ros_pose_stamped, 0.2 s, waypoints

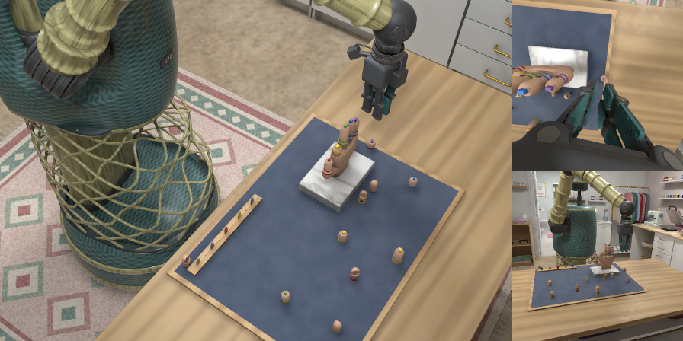R 741 10 165, 2 -1 -100, 38 93 -1, 13. Camera 912 -982 1168, -26 56 -79, 90 43 1
pose: {position: {x: 0.7409, y: 0.0098, z: 0.1651}, orientation: {x: 0.192, y: 0.981, z: -0.004, w: 0.009}}
gripper: {position: 0.0130}

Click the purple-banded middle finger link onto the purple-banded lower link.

pose: {position: {x: 0.7542, y: 0.0071, z: 0.1103}, orientation: {x: 0.427, y: 0.904, z: -0.005, w: 0.011}}
gripper: {position: 0.0136}
